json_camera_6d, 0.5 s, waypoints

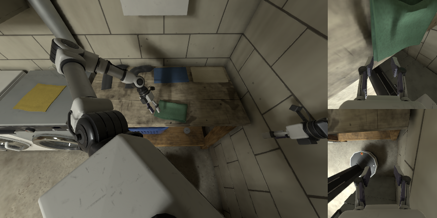R 503 126 525, -19 37 91, 98 6 18, 60. L -57 10 755, 44 76 47, 80 -10 -59, 46. Camera 1550, 0 -54 -84
{"right": {"position": [0.503, 0.126, 0.525], "rotation": [-0.010, -0.928, 0.373, 0.982, 0.061, 0.176], "gripper": 0.060}, "left": {"position": [-0.057, 0.010, 0.755], "rotation": [0.400, -0.637, 0.659, 0.805, -0.100, -0.585], "gripper": 0.046}}

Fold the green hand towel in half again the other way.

{"right": {"position": [0.505, 0.126, 0.526], "rotation": [-0.009, -0.928, 0.372, 0.982, 0.061, 0.176], "gripper": 0.060}, "left": {"position": [-0.053, -0.018, 0.751], "rotation": [0.417, -0.614, 0.670, 0.850, 0.003, -0.526], "gripper": 0.050}}
